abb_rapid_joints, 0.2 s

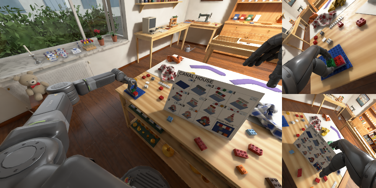R joints 118 47 -75 103 -93 94 -133, 469 -182 434, 0 0 -100, 99 17 0, 96, tips 15 -12 123, 21 106 124, 4 106 125, -13 107 122, -28 104 102. L joints 70 54 -77 73 79 -44 0, 603 359 55, 0 -1 -100, -95 30 0, 25, tips 14 -24 124, 24 -64 126, 7 -65 125, -11 -43 56, -22 -41 51. Torso joints 280. Base. Head 25 42. Camera 93 36 593, 64 31 -70, 42 -91 -2
T_ROB_R: MoveAbsJ [117.6,46.6,-74.6,102.7,-93.0,93.5,-133.0], vmax, fine, tool0;
T_ROB_R: g_MoveTo 96.0;
T_ROB_R: Set_thumb [15.0,-12.0,123.1];
T_ROB_R: Set_index [21.1,105.6,124.2];
T_ROB_R: Set_middle [4.0,106.3,125.3];
T_ROB_R: Set_ring [-12.5,106.7,121.6];
T_ROB_R: Set_little [-28.1,104.4,102.2];
T_ROB_L: MoveAbsJ [70.1,54.3,-76.9,72.8,79.2,-43.7,0.1], vmax, fine, tool0;
T_ROB_L: g_MoveTo 25.2;
T_ROB_L: Set_thumb [14.2,-24.5,124.1];
T_ROB_L: Set_index [23.9,-64.3,125.7];
T_ROB_L: Set_middle [6.8,-65.1,125.0];
T_ROB_L: Set_ring [-10.5,-42.8,55.7];
T_ROB_L: Set_little [-22.0,-41.4,51.3];
Set_torso [280.2];
Set_base [0.0,0.0,0.0];
Set_head [24.7,42.0];

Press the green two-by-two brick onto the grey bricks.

T_ROB_L: MoveAbsJ [69.6,54.0,-76.9,72.3,79.1,-43.0,0.0], vmax, fine, tool0;
T_ROB_L: g_MoveTo 10.5;
T_ROB_L: Set_thumb [18.0,-60.6,110.1];
T_ROB_L: Set_index [20.8,-44.0,117.9];
T_ROB_L: Set_middle [5.1,-48.1,118.0];
T_ROB_L: Set_ring [-10.7,-43.1,55.3];
T_ROB_L: Set_little [-21.3,-40.6,52.0];
